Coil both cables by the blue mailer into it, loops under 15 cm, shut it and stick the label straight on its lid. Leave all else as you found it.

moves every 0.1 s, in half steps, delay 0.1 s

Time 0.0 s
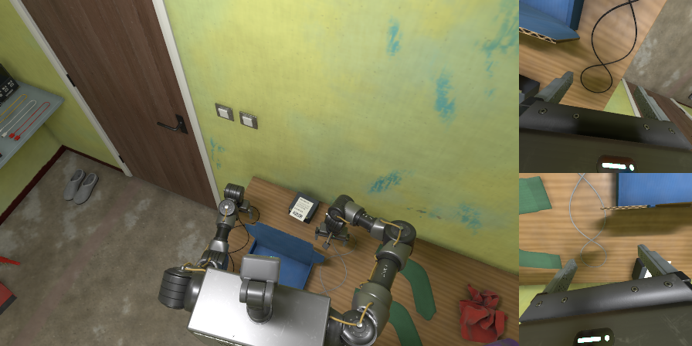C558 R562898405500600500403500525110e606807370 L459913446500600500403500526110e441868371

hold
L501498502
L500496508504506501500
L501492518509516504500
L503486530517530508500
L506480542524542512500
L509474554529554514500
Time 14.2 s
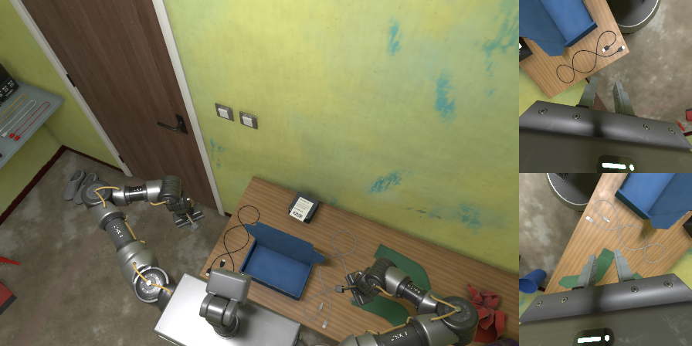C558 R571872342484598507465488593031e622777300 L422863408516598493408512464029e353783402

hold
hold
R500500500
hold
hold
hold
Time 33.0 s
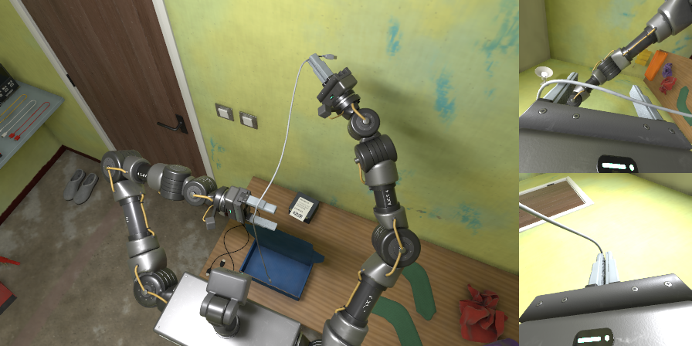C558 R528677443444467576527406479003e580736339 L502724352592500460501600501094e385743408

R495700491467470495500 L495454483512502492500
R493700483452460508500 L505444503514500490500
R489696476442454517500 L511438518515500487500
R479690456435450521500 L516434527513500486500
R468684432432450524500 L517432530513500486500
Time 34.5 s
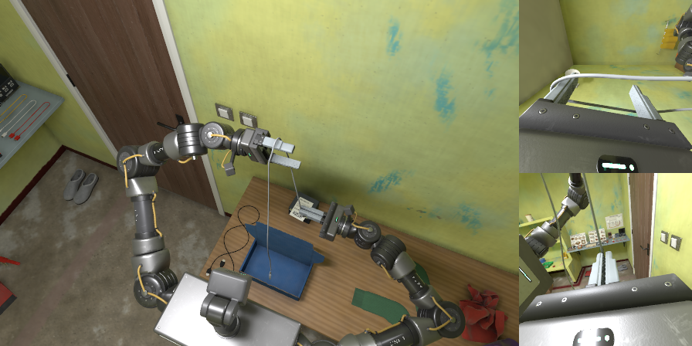C558 R523778383409499542542506591003e621797303 L518693382591490459519596519093e401739409

R414390427409498539500 L541480605
R400372444411498538500 L536488596e551486489
R397354453415498537500 L527490573501498498500e535480486
R399340452419498536500 L519496551e524484489
R414328454423498535500 L510498526e515492496
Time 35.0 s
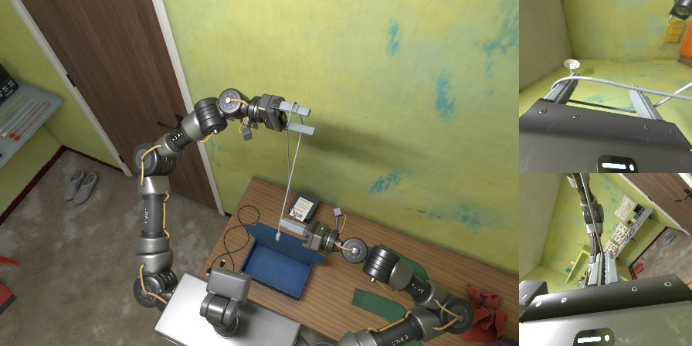C558 R504752365409500542527576559003e619777310 L528690404591490459519596519093e414736409

R428318459421498535500 L506504513e508498498
R447312469419498536500 L501510502e496500499
R461306482417500537500 L497516490
R478302496416500539500 L491520476
R488306510412500540500 L485522463
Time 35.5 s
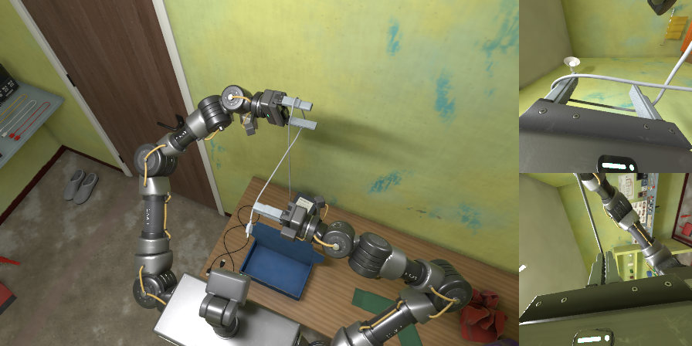C558 R489711358409500541500600498003e605743316 L529691407591489460520596519093e414735408

R505318530410500543500 L478522454
R517332551411502545500e423422508 L475522449
R532358574415504552500 L477522448
R541382592417506559500 L479522448
R546418601421508566500 L482522451
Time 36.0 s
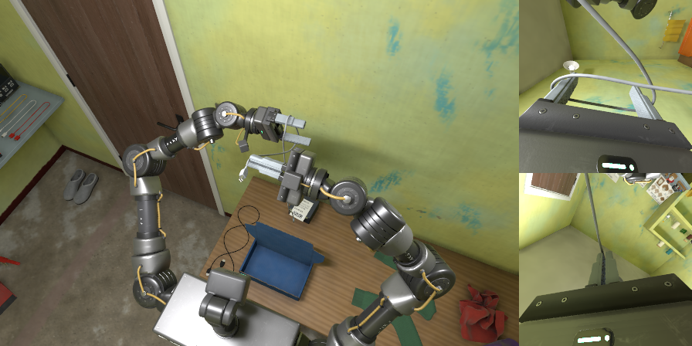C558 R490669366409499542468568434003e587722318 L524696397591489460520596520093e405737409

R547448599426508567500 L483520457
R543476592424504568500 L484516461
R540494582421500566500 L486508465
R536512573421494565500 L488502472
R537528570422492562500e502546543 L491496478
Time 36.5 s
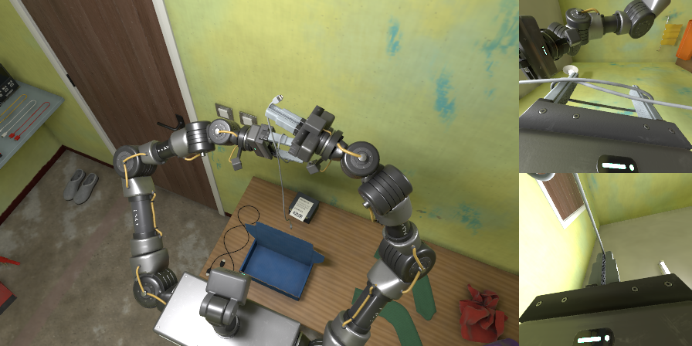C558 R501658389417481552449491415003e580726330 L520701387591489460520596519093e398737408

R539556564423488551500 L493492481
R538584553427482536500 L492488479
R529616527439474513500 L490486474
R513634501456470492500 L490484472
R500616477474472483500 L491486476
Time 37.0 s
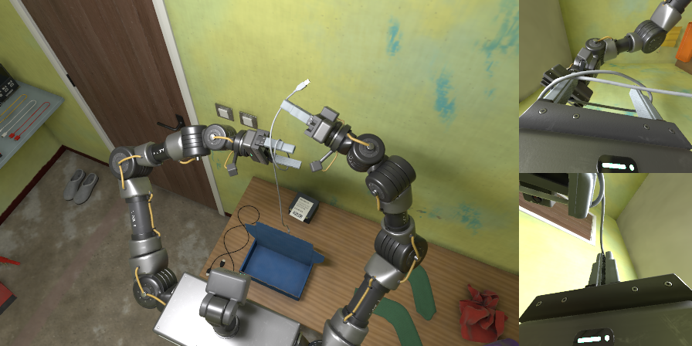C558 R509673402417485554472428436003e583738339 L517699382591489460520596520094e396736407

R493584469486476481500 L492488479
R493542475494486487500
R494518487 L496496493
hold
L498500501
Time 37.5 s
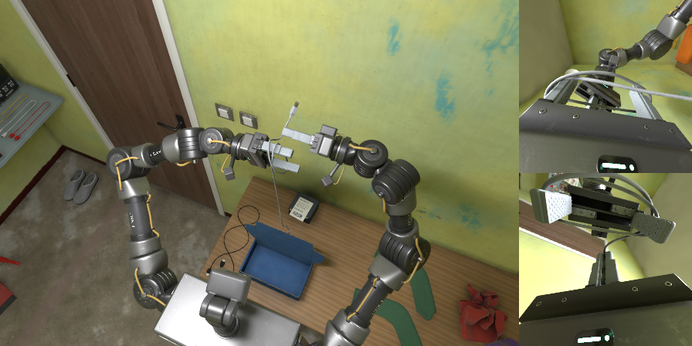C558 R509691398409500541474423442003e587745340 L516697378591489460520596519093e395734406

hold
hold
R501502502500500500510
R501504504500500500529
R502510508
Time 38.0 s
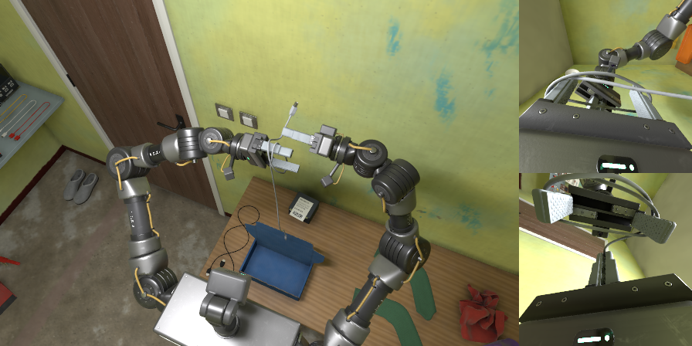C558 R509691398409500541474423442003e587745340 L516697378591489460520596519093e395734406

R503514510500500500540
R506518513500500500530
R506518515500500500517
R508522514
R509530516
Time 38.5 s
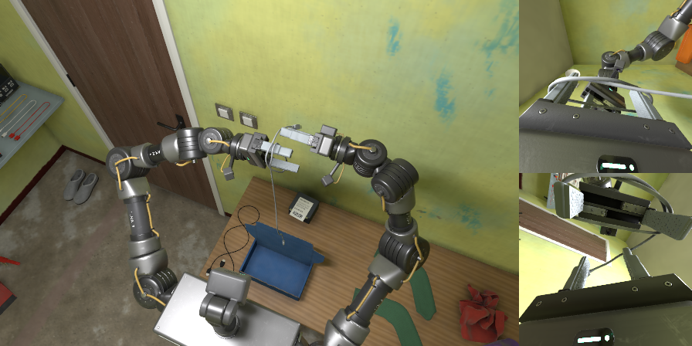C558 R510695401409500541474423442060e587747341 L516697378591489460520596520093e395734406

R511546524
R513556532
R516564535e517546508
R518564534e520546503
R524564526
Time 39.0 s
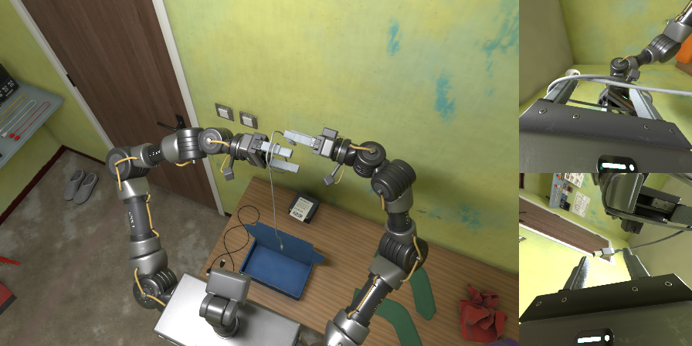C558 R512705406409500541474423442060e590756343 L516697378591489460520596520094e395734406

R534560515
R555554496
R571546477502500499500
R578548461506500498500 L501496496499500502500
R571560450509500495500 L501492496
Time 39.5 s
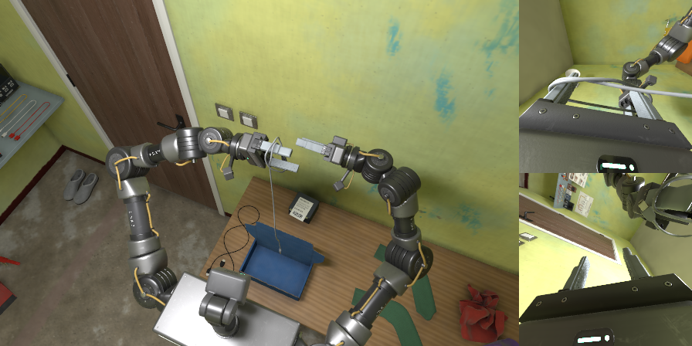C558 R522719409409500541474423442060e597767340 L515697378591489460520596520094e395734406

R543586440518500491500 L498484492495500506500
R512610432529498485500 L496478493492500507500
R483632428539498483500 L491472490490500509500
R472642425542498480500 L491470492489500512500
R467648422544498479500 L491466490489502512500
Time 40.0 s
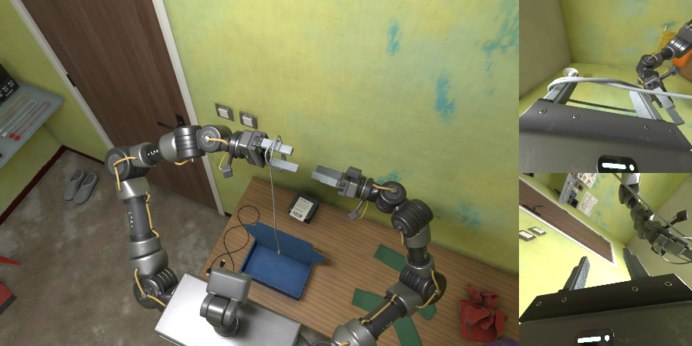C558 R531741395409500542468437429060e610789327 L515693377591492460515598515094e395732404

R466648420546498478500e524612412 L493466490489502512500
R466650420546498480500 L492466488491500511500
R466648420546498480500 L493466490489500512500
R467644422544498481500 L492468488489500512500
R469630430541500482500 L491470492490500509500
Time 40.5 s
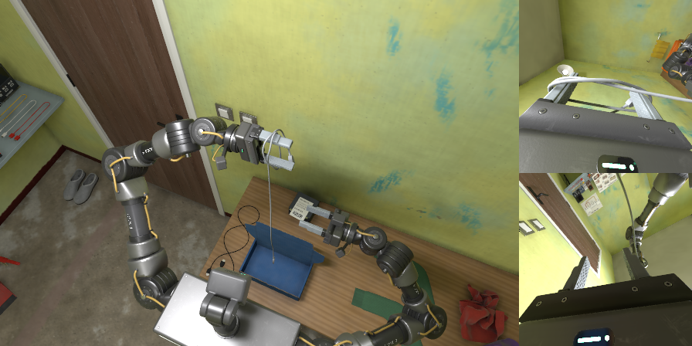C558 R524776377409500541460474412060e615816307 L513685375592497460506600506094e396726400

R476604445531500485500 L494476493493500506500
R483570463522500489500 L494484495495500506500
R493536481 L498492499497500503500
R496514495503498497500
hold
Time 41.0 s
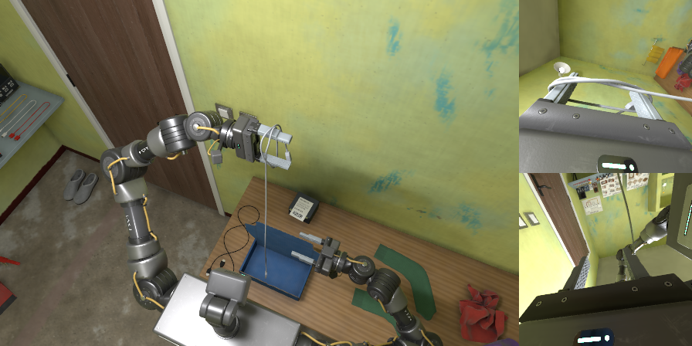C558 R519798364409499541459500409060e613830290 L512680373592500460500600500094e397723397

hold
R500500500
hold
hold
hold
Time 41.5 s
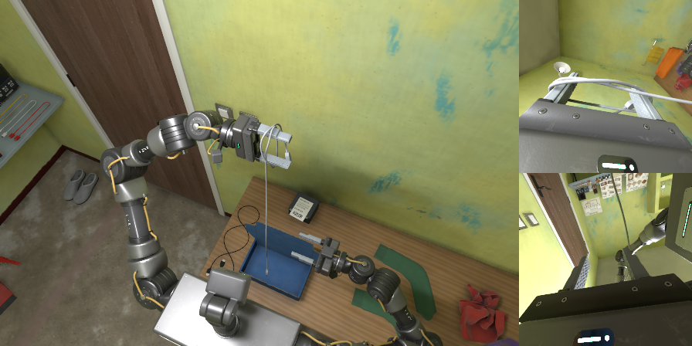C558 R519798365409500541459500409060e613830290 L512680373592500460500600500094e397723397

hold
hold
hold
L500500500
hold
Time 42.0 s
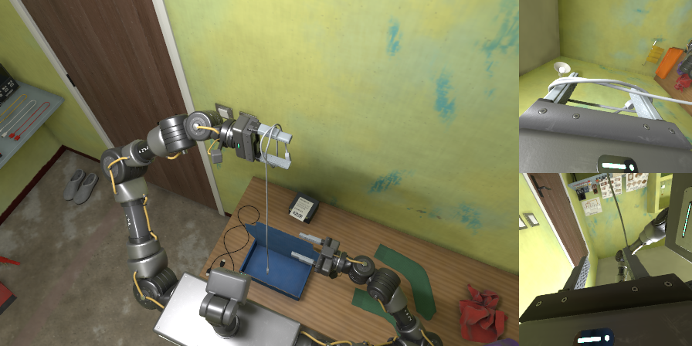C558 R519798365409500541459500409060e613830290 L512680373592500460500600500094e397723397

hold
hold
hold
hold
hold
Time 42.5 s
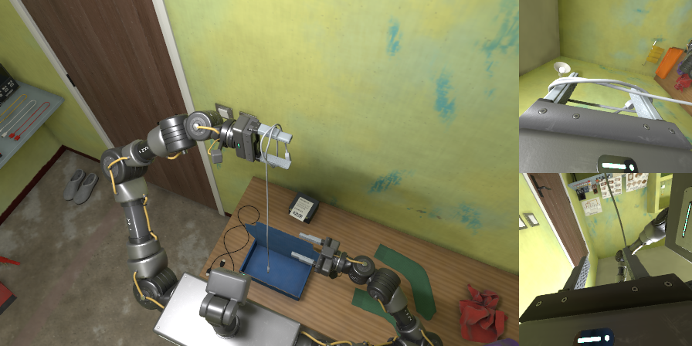C558 R519798364409500541459500409060e613830290 L512680373592500460500600500094e397723398

hold
hold
hold
hold
hold
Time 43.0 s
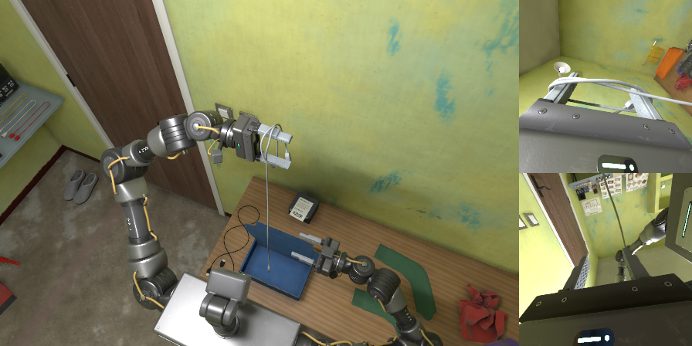C558 R519798364409500541459500409060e613830290 L512680373592500460500600500094e397723398

hold
hold
hold
hold
hold
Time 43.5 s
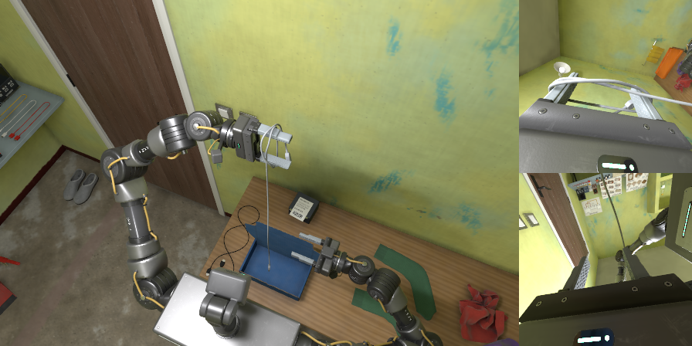C558 R519798364409500541459500409060e613830290 L512680373592500460500600500094e397723398

hold
hold
hold
hold
hold
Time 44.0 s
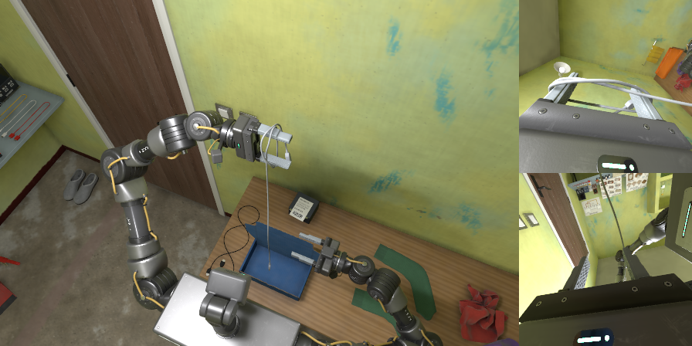C558 R519798364409500541459500409060e613830290 L512680373592500460500600500094e397723398

hold
hold
hold
hold
hold
